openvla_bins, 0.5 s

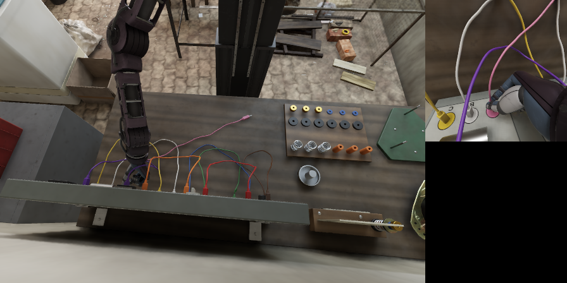R -287 145 675, -63 77 8, 52 35 78, 0, tips 15 29 106, 14 42 105, 6 36 59, -9 34 53, -18 33 48. Base. Camera 739, -3 -36 -93

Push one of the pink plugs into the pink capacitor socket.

126 130 127 128 128 128 2 128 129 128 128 127 128 128 128 126 128 128 126 128 128 127 128 128 128
